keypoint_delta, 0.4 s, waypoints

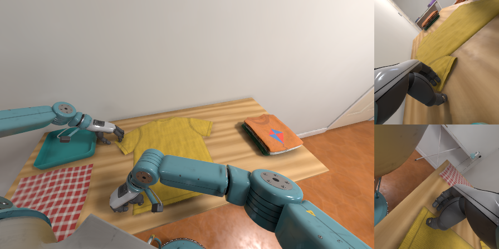R -185 512 119, 3 100 1, -97 3 -25, 32, tips 15 24 125, 21 70 125, 4 70 125. L -352 512 389, 1 100 1, -94 1 -34, 34, tips 15 -22 125, 21 -71 125, 4 -71 125. Base. Head 20 46. Camera 527, 0 72 70, 100 0 0

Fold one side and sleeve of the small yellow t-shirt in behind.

R501503500495500500504500502t501500499i500498500m500497500 L500502500504501502496500499t500499499i500502500m500502500 B500500500
